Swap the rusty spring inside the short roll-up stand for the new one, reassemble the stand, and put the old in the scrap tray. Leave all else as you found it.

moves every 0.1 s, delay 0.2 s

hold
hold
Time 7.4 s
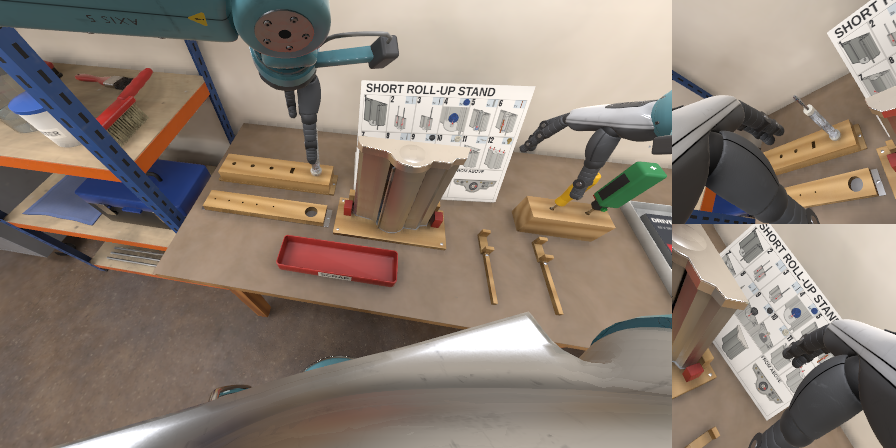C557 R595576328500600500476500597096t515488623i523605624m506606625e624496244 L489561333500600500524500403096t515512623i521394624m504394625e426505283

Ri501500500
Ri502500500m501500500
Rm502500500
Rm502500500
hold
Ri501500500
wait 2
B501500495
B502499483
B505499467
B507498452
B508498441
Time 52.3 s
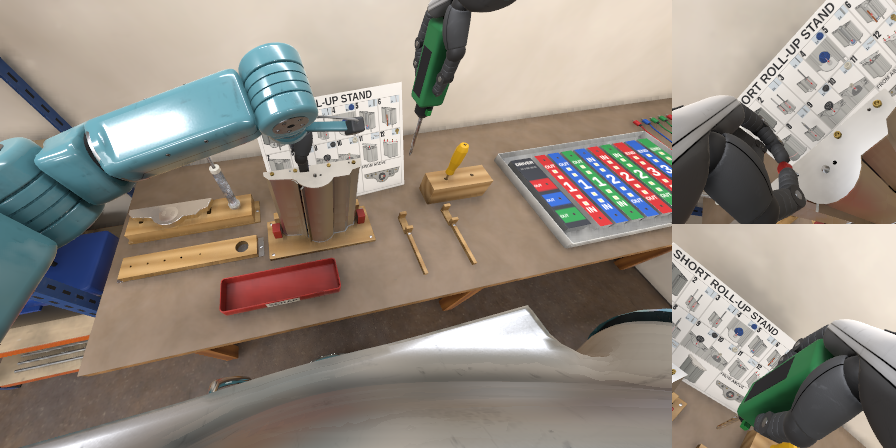C557 R538549349500600500480500598036t515520624i523571625m506571625e601484283 L483583339500600501520501402002t517465606i519443608m506454561e422549289

L447499486t501492496i502508495
L447501486t501491496i502509495
L448505487t501490495i502510494
L449510488t501489495i502511493
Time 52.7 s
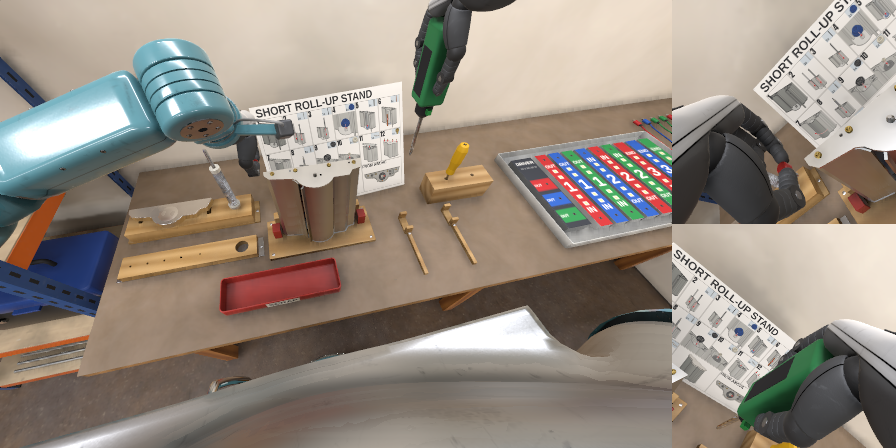C557 R538548349500600500480500598036t515520624i523571625m506571625e601484282 L461581334500600501520501402001t517465606i519443608m506455562e403548280

L450515489t501488494i502512492e465503462
L450520490t502487494i502513492e468502460
L451524490e472503459
L451525491
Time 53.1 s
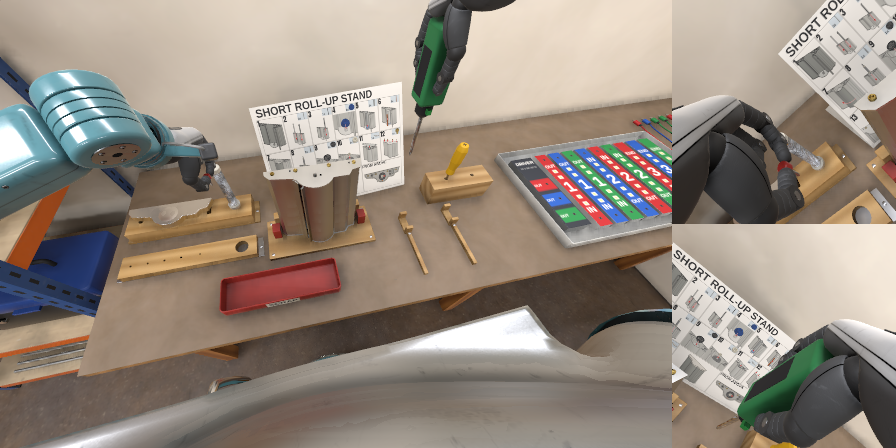C557 R538548349500600500480500598036t515520624i523571625m506571625e601484282 L439586328500600500520500402001t516465606i521443608m506455562e386550265

L452525491500500501500
L452525491
L452525491
L451526491t501491495i502510494
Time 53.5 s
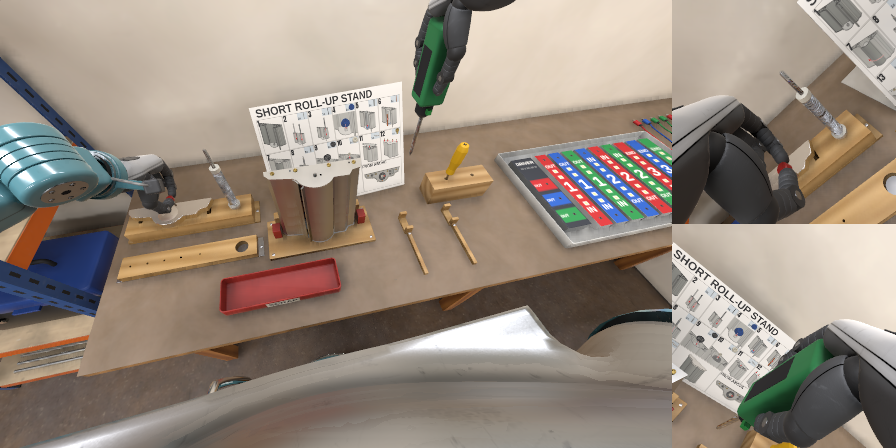C557 R538548349500600500480500598036t515520624i523571625m506571625e601484282 L418597324500600500520500402001t517465607i518443608m506455562e375552247

L452527491t501492496i502508495
L454527491t501491496i502510494
L458530492t501489495i502511493
L462535493t502488494i503512492
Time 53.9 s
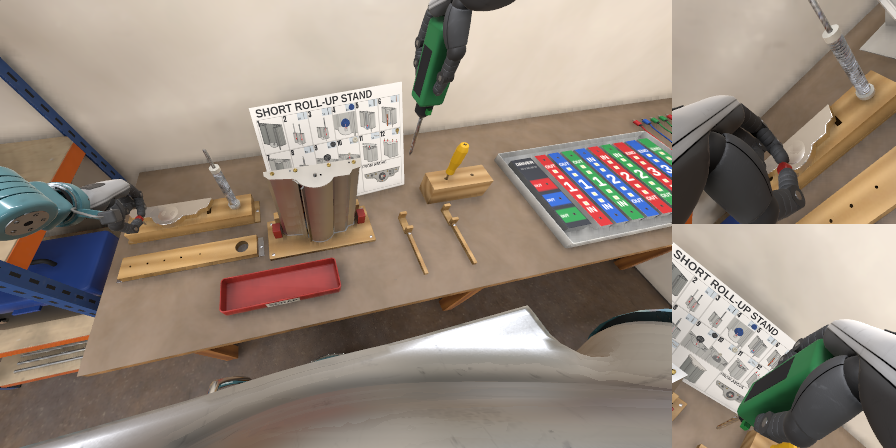C557 R538548349500600500480500598036t515520624i523571625m506571625e601484283 L397609321500600500520500402001t517465606i519443608m506455562e370551232

L468539495t502487493i503513491e500504495
L475541496
L482540498
L488539498
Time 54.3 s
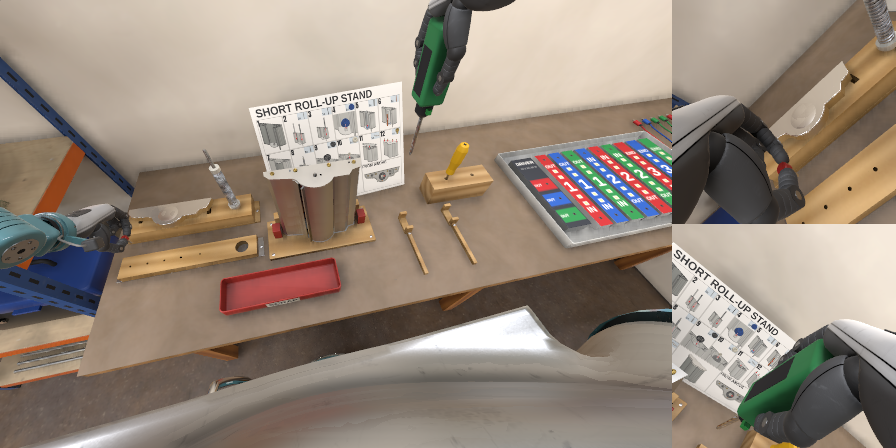C557 R538548349500600500480500598036t515520624i523571625m506571625e601484282 L382624318500600500520500402001t517465607i518443608m506455562e370552227

L492532499t501491496i502510494
L495524500t501494498i501507496
L498516500
L500509500
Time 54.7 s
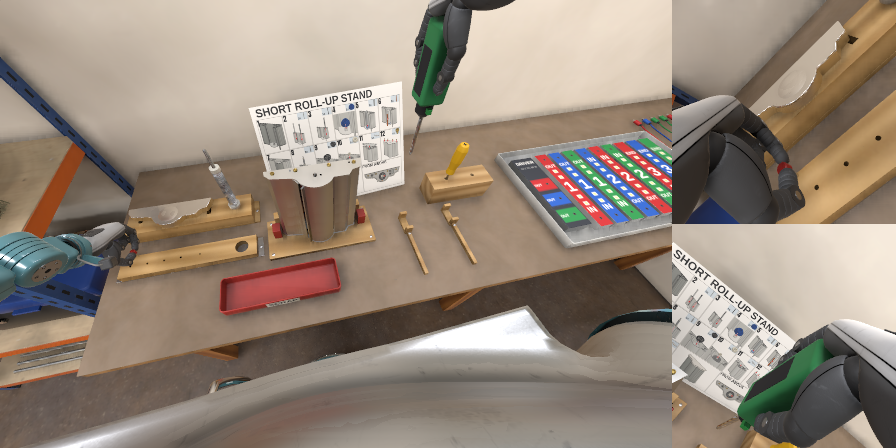C557 R538548349500600500480500598036t515520624i523571625m506571625e601484282 L377639317500600500520500402001t517465607i518443608m506455562e371558229

L500504499
hold
hold
hold
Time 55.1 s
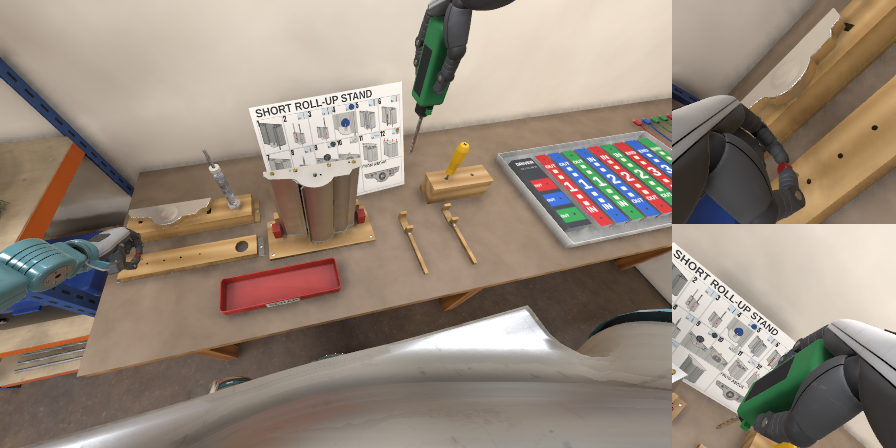C557 R538548349500600500480500598036t515520624i523571625m506571625e601484282 L376643317499600500520500402001t517465607i518443608m506455562e372560230

L501503499
L501506498t501495498i501506496
L501507498
L500506499
L500505500
